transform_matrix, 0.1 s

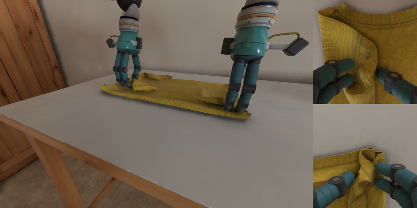R 490 -17 828, -15 0 -99, -99 2 15, 27, tips 0 -22 145, 12 22 146, -12 22 146. L 526 290 833, -13 0 -99, 99 0 -13, 29, tips 0 24 146, 12 -22 147, -12 -22 146. Base. Head 24 26. Camera 181 37 949, 82 37 -44, 41 -91 0
right matrix: -0.022 -0.989 -0.145 0.490 -1.000 0.023 0.001 -0.017 0.002 0.145 -0.989 0.828; gripper: 0.027; thumb: 0.000 -0.022 0.145; index: 0.012 0.022 0.146; middle: -0.012 0.022 0.146
left matrix: -0.001 0.991 -0.134 0.526 1.000 0.001 0.004 0.290 0.004 -0.134 -0.991 0.833; gripper: 0.029; thumb: 0.000 0.024 0.146; index: 0.012 -0.022 0.147; middle: -0.012 -0.022 0.146
base: 0.000 0.000 0.000
head: 0.419 0.451

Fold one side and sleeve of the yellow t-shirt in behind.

right matrix: -0.014 -0.993 -0.115 0.493 -1.000 0.015 -0.006 -0.017 0.007 0.114 -0.993 0.828; gripper: 0.017; thumb: 0.000 -0.016 0.143; index: 0.012 0.018 0.145; middle: -0.012 0.017 0.145
left matrix: -0.001 0.995 -0.104 0.527 1.000 0.001 -0.002 0.289 -0.002 -0.104 -0.995 0.833; middle: -0.012 -0.023 0.147
